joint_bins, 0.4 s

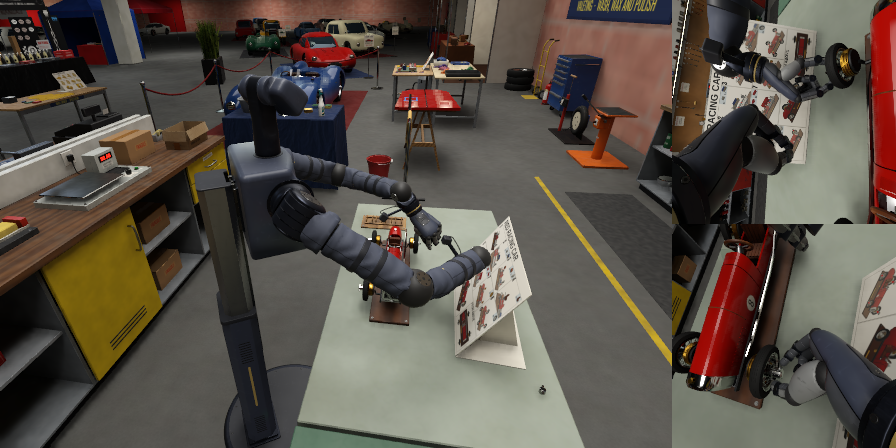R joints 52 34 -60 63 94 -90 -14, 479 -198 72, -76 2 -65, 45 74 -50, 14, tips 15 26 124, 15 67 126, 7 43 68, -10 40 61, -21 39 56. L joints 65 15 -77 90 50 -58 -15, 566 -76 164, 40 12 -91, -17 98 5, 0, tips 14 -39 123, 19 -50 125, 7 -44 68, -10 -41 60, -21 -41 55. Torso joints 814. Base. Camera -116 -1008 892, 29 82 -49, 94 -35 -3

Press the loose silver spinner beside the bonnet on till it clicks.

131 125 128 118 128 125 122 37 128 128 128 128 128 128 128 127 129 128 128 129 128 128 130 128 128 128 128 128 128 128 0 128 128 128 128 128 128 128 128 128 128 128 128 128 128 128 128 128 128 128
